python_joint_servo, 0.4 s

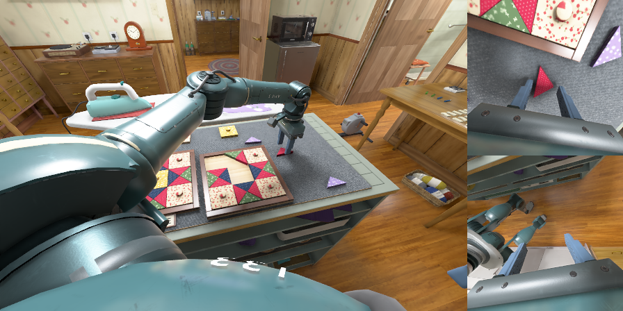R joints 110 52 -102 113 -64 88 4, 374 -184 175, -19 13 -97, 81 -55 -23, 75. L joints 90 22 -106 49 -79 78 -9, 618 219 41, 0 0 -100, 57 82 0, 49. Torso joints 398. Base. Head 38 43. Camera 94 52 471, 57 46 -68, 62 -78 0
right.servo_j([1.923, 0.906, -1.784, 1.977, -1.117, 1.528, 0.064])
right.gripper.move(0.075)
left.servo_j([1.569, 0.387, -1.844, 0.849, -1.387, 1.367, -0.164])
left.gripper.move(0.049)
torso.move(0.398)
base.move(0.000, 0.000, 0.000)
head.move(0.671, 0.750)

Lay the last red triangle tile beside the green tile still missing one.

left.servo_j([1.536, 0.379, -1.848, 0.837, -1.397, 1.336, -0.166])
